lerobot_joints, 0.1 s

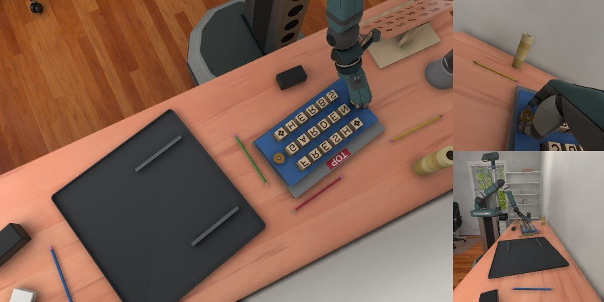R joints -97 48 111 -19 24, -37 559 803, -25 5 -97, 20 98 0, 12, tips 9 27 123, 15 64 126, 7 44 63. Torso joints 637. Base. Camera 477 768 1849, -10 -22 -97, -90 44 0
{"j1.pos": -97.1, "j2.pos": 48.1, "j3.pos": 111.3, "j4.pos": -18.9, "j5.pos": 23.6, "grip.pos": 13, "thumb_x.pos": 9.1, "thumb_y.pos": 27.0, "thumb_z.pos": 123.1, "index_x.pos": 14.8, "index_y.pos": 64.5, "index_z.pos": 125.7, "middle_x.pos": 6.7, "middle_y.pos": 44.3, "middle_z.pos": 63.3, "t1.pos": 636.8, "forward.pos": 0.0, "left.pos": 0.0, "turn_left.pos": 0.0}

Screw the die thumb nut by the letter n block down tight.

{"j1.pos": -96.9, "j2.pos": 48.4, "j3.pos": 111.4, "j4.pos": -18.6, "j5.pos": 23.7, "grip.pos": 0, "thumb_x.pos": 17.1, "thumb_y.pos": 39.0, "thumb_z.pos": 120.1, "index_x.pos": 16.9, "index_y.pos": 51.0, "index_z.pos": 121.2, "middle_x.pos": 6.4, "middle_y.pos": 43.9, "middle_z.pos": 63.3, "t1.pos": 636.6, "forward.pos": 0.1, "left.pos": 0.0, "turn_left.pos": 0.0}
